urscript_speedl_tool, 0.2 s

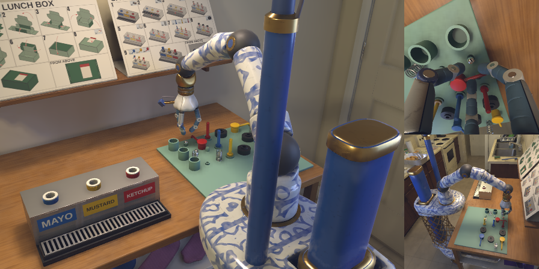R -52 709 1357, -1 100 0, 35 0 94, 25, tips 0 -21 147, 17 10 147, -18 10 146. Base. Camera 790, 1 47 88, 100 -2 0

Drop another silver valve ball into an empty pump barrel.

speedl(in_tool([-0.003, 0.001, 0.039, 0.00, 0.00, 0.14]), a=5)
rq_move(209)
set_thumb([0.000, 0.000, 0.000])
set_index([0.004, 0.005, 0.000])
set_middle([0.000, 0.000, 0.000])
set_base([0.000, 0.000, 0.00])
